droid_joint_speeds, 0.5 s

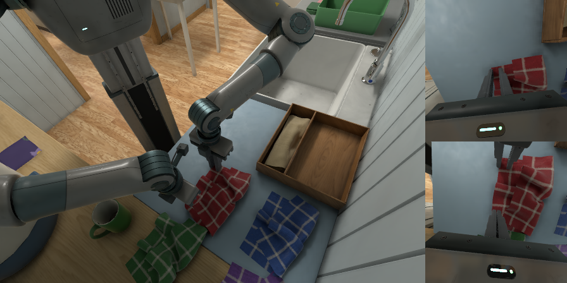R joints 68 26 -102 99 -108 64 -36, 512 -54 26, -7 16 -98, 92 38 -1, 2. L joints 58 27 -96 109 56 -81 19, 459 78 13, 0 0 -100, 92 38 0, 16. Torso joints 881. Base. Camera 802 -78 669, -54 25 -81, 55 83 -11

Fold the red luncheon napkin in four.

[0.00, 0.00, 0.00, 0.00, 0.00, 0.00, 0.00, 0.98, 0.00, 0.00, 0.00, -0.01, 0.00, 0.00, 0.00, 0.98, 0.000, 0.000, 0.000, 0.000]
